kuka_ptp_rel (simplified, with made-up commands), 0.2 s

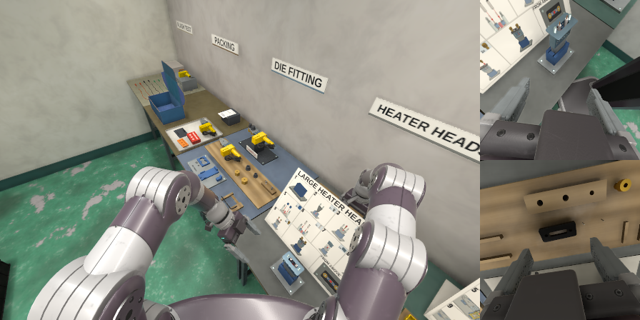R joints 32 54 20 63 -3 44 24, 481 -462 78, -3 -2 -100, -80 -59 4, 94. L joints -14 7 66 82 58 54 -148, 317 -33 151, -29 -63 -72, -91 41 0, 94. Torso joints 747. Base. Camera 26 -1 828, 73 1 -69, 1 -100 0

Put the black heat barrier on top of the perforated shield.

R: PTP_REL {A1 -0.06, A2 1.51, A3 0.15, A4 -0.84, A5 -0.04, A6 -0.74, A7 -1.38}
